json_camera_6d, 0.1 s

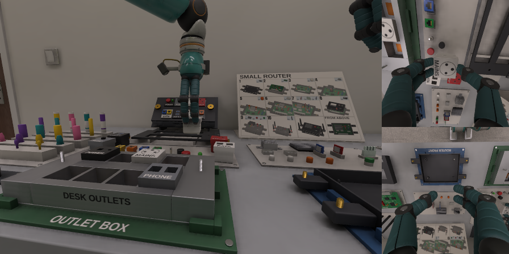R 264 -113 187, 0 99 16, -99 -2 11, 30, tips 0 -24 146, 12 23 147, -12 23 147. L 3 -27 395, 0 99 15, 13 -15 98, 40, tips 0 29 145, 12 -28 146, -12 -28 146. Base. Camera 134, 0 -99 -16
{"right": {"position": [0.264, -0.113, 0.187], "rotation": [-0.110, 0.155, -0.982, -0.994, -0.019, 0.108], "gripper": 0.030, "thumb": [0.000, -0.024, 0.146], "index": [0.012, 0.023, 0.147], "middle": [-0.012, 0.023, 0.147]}, "left": {"position": [0.003, -0.027, 0.395], "rotation": [-0.992, -0.018, 0.124, 0.126, -0.153, 0.980], "gripper": 0.040, "thumb": [0.000, 0.029, 0.145], "index": [0.012, -0.028, 0.146], "middle": [-0.012, -0.028, 0.146]}, "base": [0.000, 0.000, 0.000]}

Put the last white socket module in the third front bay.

{"right": {"position": [0.264, -0.113, 0.187], "rotation": [-0.110, 0.155, -0.982, -0.994, -0.018, 0.108], "gripper": 0.031, "thumb": [0.000, -0.024, 0.146], "index": [0.012, 0.023, 0.147], "middle": [-0.012, 0.023, 0.147]}, "left": {"position": [-0.018, -0.021, 0.349], "rotation": [-0.992, -0.019, 0.126, 0.128, -0.148, 0.981], "gripper": 0.025, "thumb": [0.000, 0.013, 0.140], "index": [0.012, -0.015, 0.143], "middle": [-0.012, -0.015, 0.143]}, "base": [0.000, 0.000, 0.000]}
